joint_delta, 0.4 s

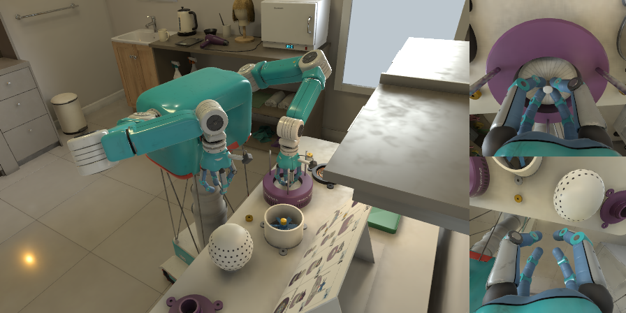R joints 100 78 -71 114 -67 96 -7, 401 -275 216, 0 0 -100, -38 -92 0, 28, tips 0 -21 123, 21 0 124, 0 21 123, -20 0 123. L joints 112 31 -101 96 -70 64 41, 426 26 57, -1 -1 -100, 78 -63 1, 14, tips 0 14 123, 13 0 123, 0 -14 123, -14 0 123. Torso joints 345. Base. Camera 945 -754 783, -59 59 -55, 74 67 -6

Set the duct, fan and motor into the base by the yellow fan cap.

R500500500500500500500501t500500500i499500499m500500500r501500500 L520515519501523526492515t500507500i508500500m500493500r493500500 B500500500
